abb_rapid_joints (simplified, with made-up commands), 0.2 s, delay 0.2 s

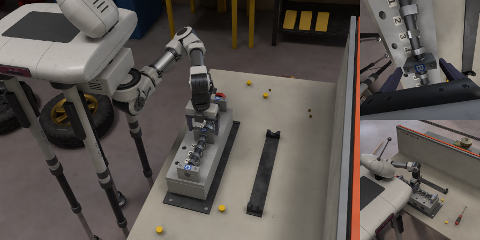R joints -72 102 70 138 67 94 21, 539 0 1000, 0 0 -100, 100 1 0, 95. Torso joints 615. Base. Camera 901 -947 1997, -32 66 -68, 93 34 -11
MoveAbsJ [-72.1,102.2,69.6,137.8,66.8,94.0,20.9], v10, fine, tool0;
g_MoveTo 94.5;
Set_torso [615.3];
Set_base [0.0,0.0,0.0];

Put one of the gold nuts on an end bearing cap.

MoveAbsJ [-71.9,104.6,64.3,134.6,61.2,97.1,21.8], v150, fine, tool0;
Set_base [-0.1,0.1,0.0];
